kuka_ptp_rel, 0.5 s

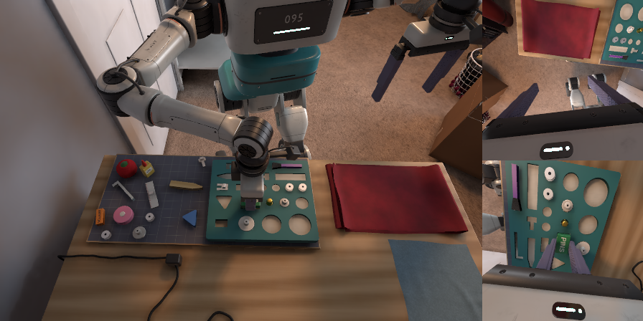R joints 88 41 -88 96 -92 91 -20, 485 -192 52, 0 0 -100, 97 -24 0, 32. L joints 123 50 -93 110 -62 103 -117, 380 213 249, 0 0 -100, 0 -100 0, 128. Torso joints 232. Camera 786 -287 702, -55 13 -83, 23 97 0

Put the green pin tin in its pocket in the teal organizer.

R: PTP_REL {A1 -0.98, A2 -0.07, A3 -0.47, A4 -0.12, A5 -0.89, A6 -1.04, A7 -0.04}
R: GRIP(47.0)
